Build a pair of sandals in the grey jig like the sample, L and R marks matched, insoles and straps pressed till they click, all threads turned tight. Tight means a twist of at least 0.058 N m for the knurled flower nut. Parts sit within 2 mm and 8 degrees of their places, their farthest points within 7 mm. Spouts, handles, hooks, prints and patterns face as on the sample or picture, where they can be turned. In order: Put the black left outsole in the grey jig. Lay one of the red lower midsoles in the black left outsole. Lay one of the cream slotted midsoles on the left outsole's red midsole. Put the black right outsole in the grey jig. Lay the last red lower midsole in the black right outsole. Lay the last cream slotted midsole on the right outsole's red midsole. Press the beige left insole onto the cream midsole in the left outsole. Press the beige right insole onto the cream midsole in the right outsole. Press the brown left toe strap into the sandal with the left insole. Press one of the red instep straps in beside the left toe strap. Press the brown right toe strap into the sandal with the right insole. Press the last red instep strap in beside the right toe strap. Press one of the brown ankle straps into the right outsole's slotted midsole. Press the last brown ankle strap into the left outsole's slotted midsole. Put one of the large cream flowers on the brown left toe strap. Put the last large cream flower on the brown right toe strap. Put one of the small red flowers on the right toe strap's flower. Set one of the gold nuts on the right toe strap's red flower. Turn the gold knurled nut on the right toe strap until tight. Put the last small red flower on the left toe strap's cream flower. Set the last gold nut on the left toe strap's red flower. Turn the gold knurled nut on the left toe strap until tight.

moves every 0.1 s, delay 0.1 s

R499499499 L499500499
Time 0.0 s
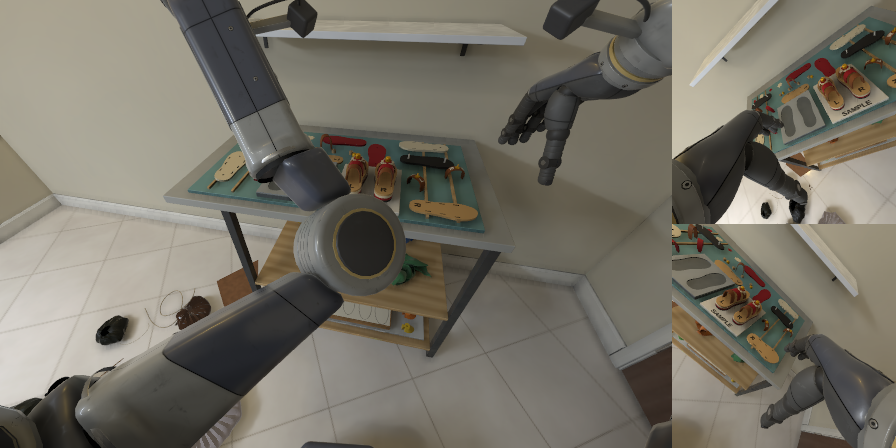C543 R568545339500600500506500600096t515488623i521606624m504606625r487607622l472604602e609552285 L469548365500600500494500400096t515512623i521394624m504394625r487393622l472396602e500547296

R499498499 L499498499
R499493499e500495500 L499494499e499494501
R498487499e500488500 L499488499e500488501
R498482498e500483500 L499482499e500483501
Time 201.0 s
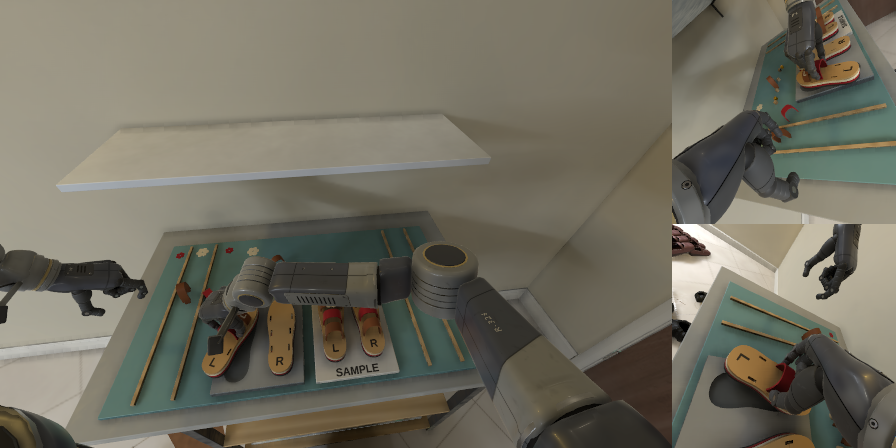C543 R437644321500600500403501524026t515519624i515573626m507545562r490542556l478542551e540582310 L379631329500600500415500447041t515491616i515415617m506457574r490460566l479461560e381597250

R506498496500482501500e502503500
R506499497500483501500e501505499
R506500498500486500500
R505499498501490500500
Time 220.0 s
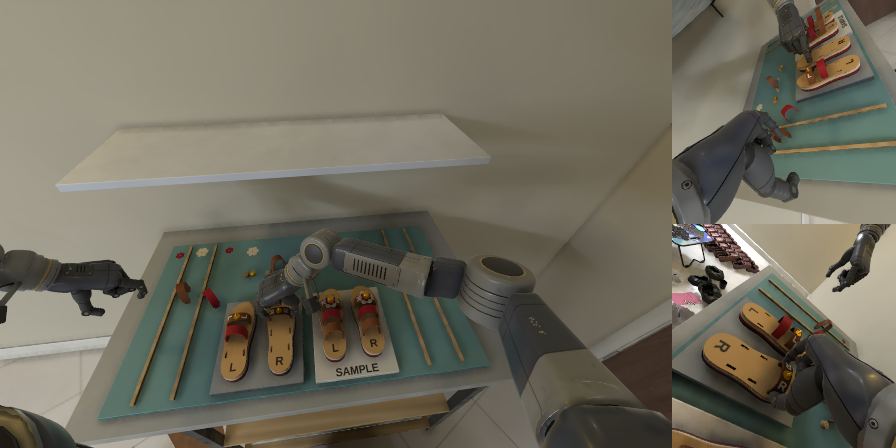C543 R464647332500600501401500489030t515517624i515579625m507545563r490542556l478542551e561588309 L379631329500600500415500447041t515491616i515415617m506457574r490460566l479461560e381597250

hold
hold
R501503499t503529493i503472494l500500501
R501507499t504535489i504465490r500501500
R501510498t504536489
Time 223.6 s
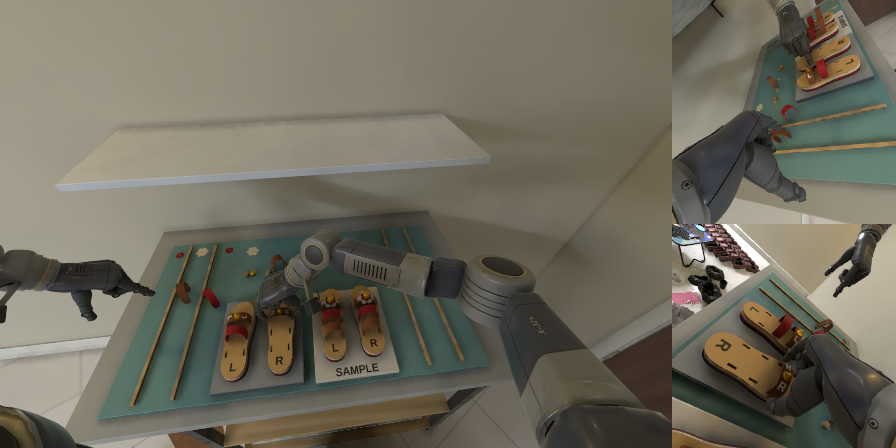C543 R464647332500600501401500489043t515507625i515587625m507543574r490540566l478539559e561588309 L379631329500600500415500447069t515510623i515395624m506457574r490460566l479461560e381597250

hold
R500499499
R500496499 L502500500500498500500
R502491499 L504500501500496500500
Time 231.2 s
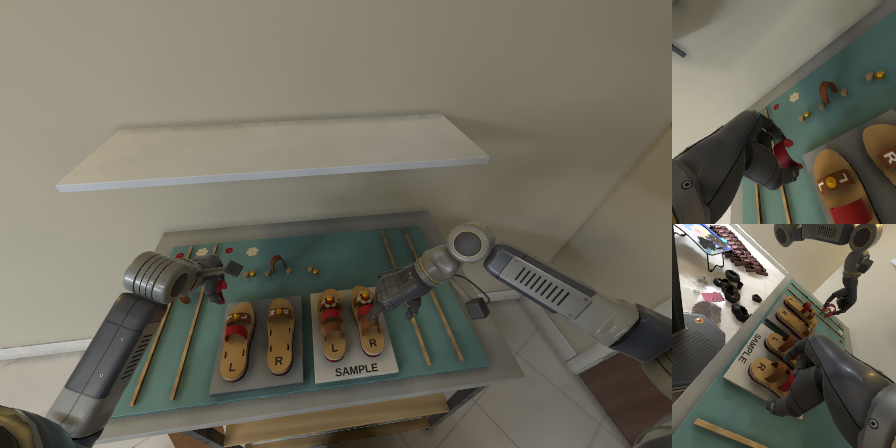C543 R528631321500600500401500489043t515507625i515587625m507543574r490540566l478539559e611584277 L428634341500600500514500401026t515481624i516426625m506455563r490457556l478459551e401620254

L514489492500518500500e491493500
L514492492500518499500e493494500
L515494492500519499500e493494499
L515496492500519500500
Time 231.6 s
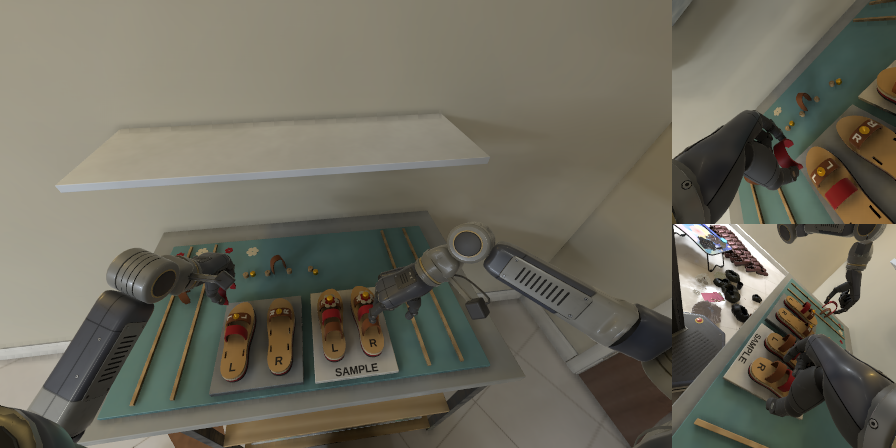C543 R528631321500600500401500489043t515507625i515587625m507543574r490540566l478539559e611584277 L434630338500600500485500401026t515481624i516426625m506455563r490457556l478459551e396616253

L515498491500518500500
L515500492500518500500
L515500492500518499500
L514500492500518499500
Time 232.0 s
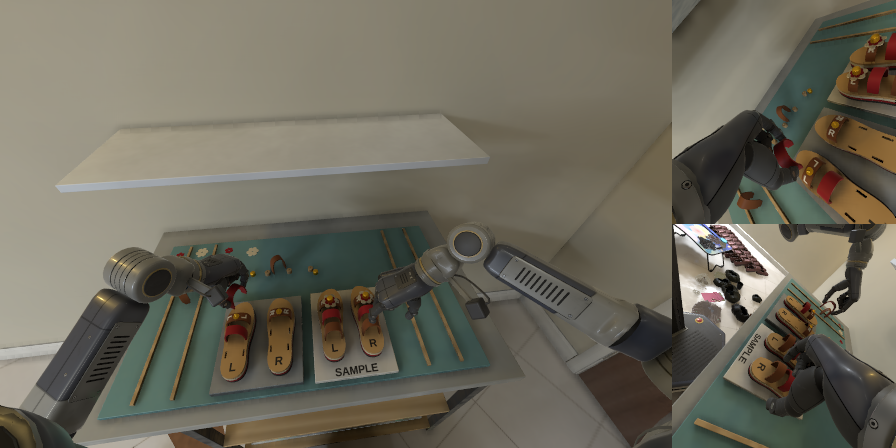C543 R528631321500600501401500489043t515507625i515587625m507543574r490540566l478539559e611584277 L441629335500600500459500409026t515481624i516426625m506455563r490457556l478459551e394615253

L514499492500518500500
L515499492500519500500
L515500492500519500500
L514500492500518500500e494493508
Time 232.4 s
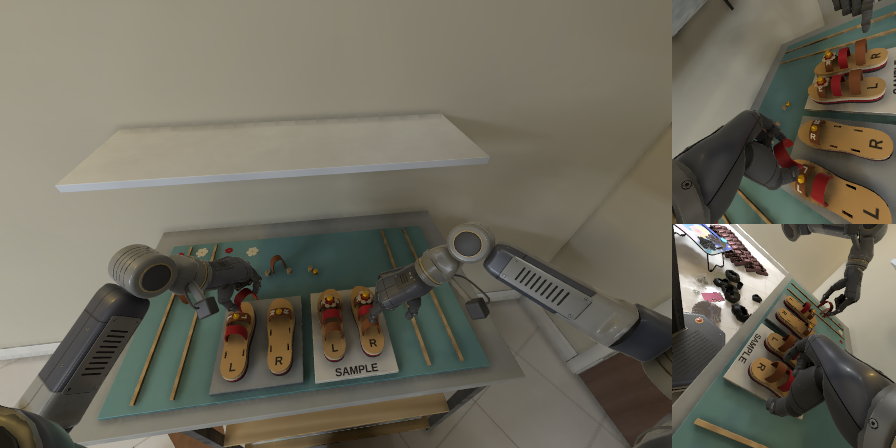C543 R528631321500600501401500489043t515507625i515587625m507543574r490540566l478539559e611584277 L447629332500600500435500424026t515481624i516426625m506455563r490457556l478459551e393613255

L514499492500518500500
L515499492500518499500
L515500492500518500500
L515501491500519500500
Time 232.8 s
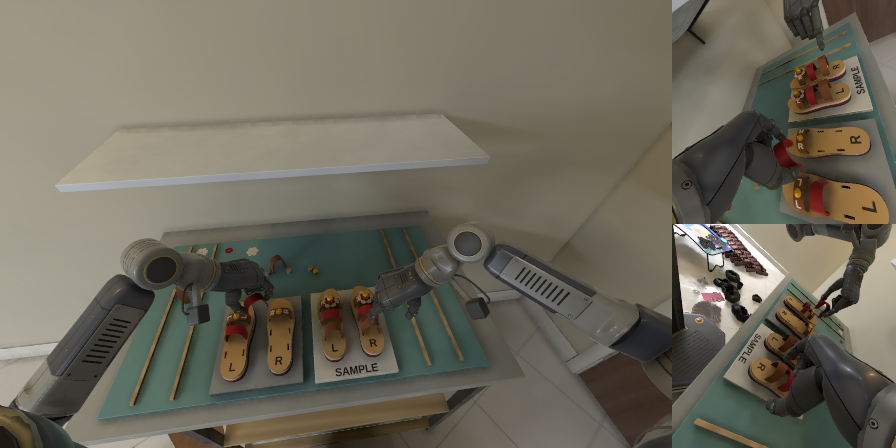C543 R528631321500600501401500489043t515507625i515587625m507543574r490540566l478539559e611584277 L454629329500600500417500445026t515481624i516426625m506455563r490457556l478459551e391610258

L514504491500519500500
L514508492500518500500
L514514492500517499500
L513519493500516499500
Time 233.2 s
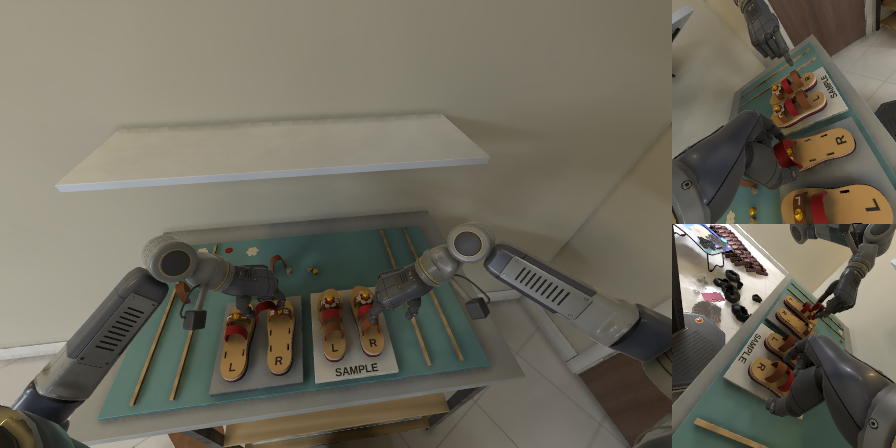C543 R528631321500600501401500489043t515507625i515587625m507543574r490540566l478539559e611584277 L460632325500600500405500470026t515481624i516426625m506455563r490457556l478459551e391609263

L511521494500513500500
L508520495500510500500e503502504
L504514497500506500500
L502508498
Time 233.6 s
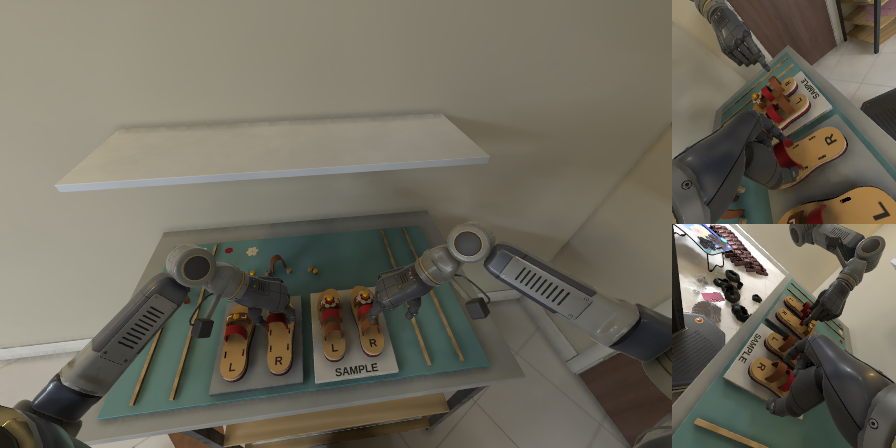C543 R528631321500600501401500489043t515507625i515587625m507543574r490540566l478539559e611584277 L464641323500600500401500488026t515481624i516426625m506455563r490457556l478459551e393611265

L501504498
hold
hold
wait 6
L500500500
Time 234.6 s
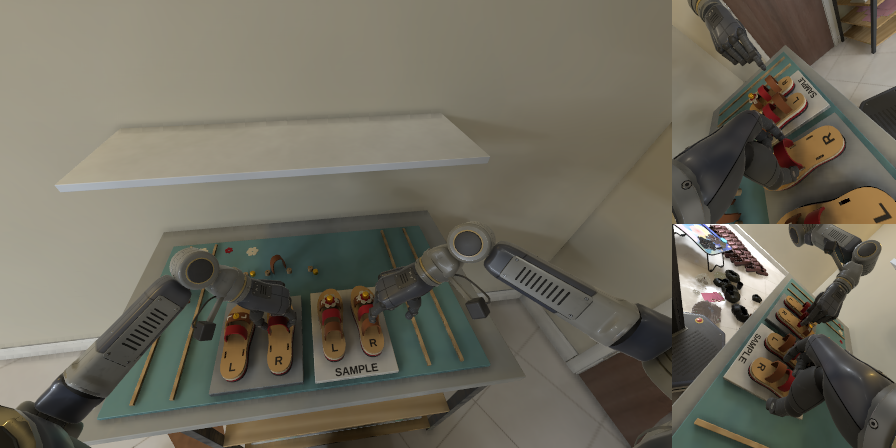C543 R528631321500600501401500489043t515507625i515587625m507543574r490540566l478539559e611584277 L464642323500600500401500488026t515481624i516426625m506455563r490457556l478459551e394612264

L500501500501500501500
L501502500
L501502499t503481496
L500502499
L499502499
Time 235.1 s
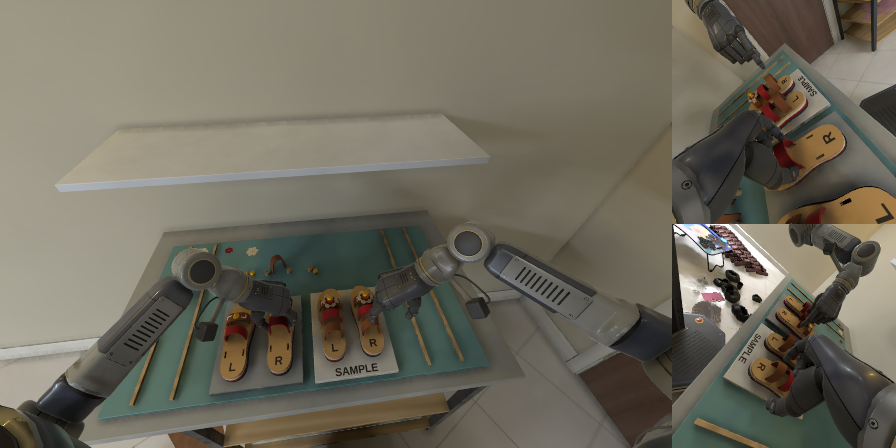C543 R528631321500600501401500489043t515507625i515587625m507543574r490540566l478539559e611584277 L465643323499600500401499489026t516481624i516426625m506455563r490457556l478459551e394612264

L500503499
L500505499
L500506499
L500505499
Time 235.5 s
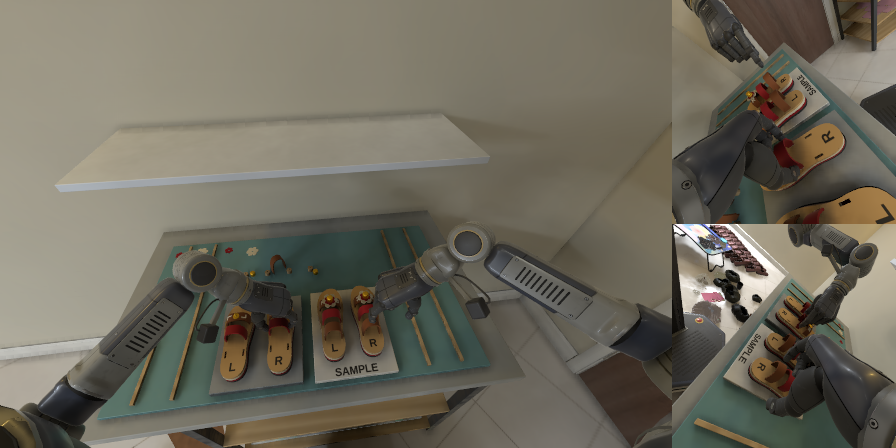C543 R528631321500600501401500489043t515507625i515587625m507543574r490540566l478539559e611584277 L465645323499600500401499489026t517481625i516426625m506455563r490457556l478459551e395612264

L500503499
hold
hold
hold
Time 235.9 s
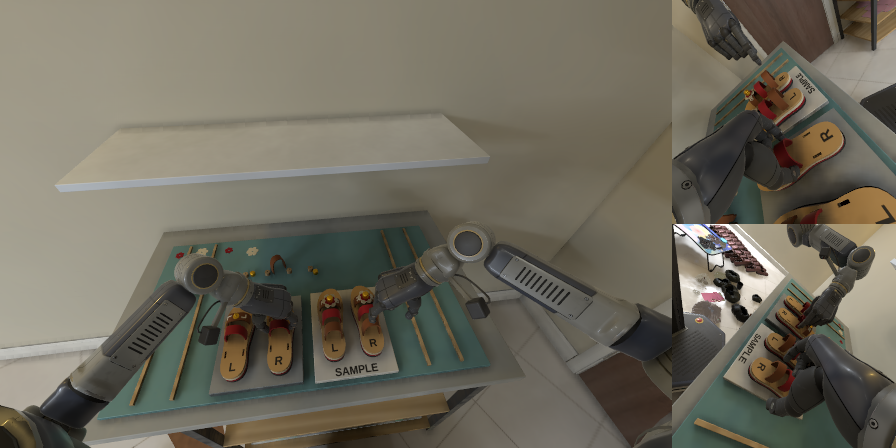C543 R528631321500600501401500489043t515507625i515587625m507543574r490540566l478539559e611584277 L465646323499600500401499489026t517481625i516426625m506455563r490457556l478459551e395613263

L500502499t501472492i503527492r500500501l500500501
L500504499t502465488i504533488
L500505499t502464488i504535488
L500507499i505535487r500500499
L500509499
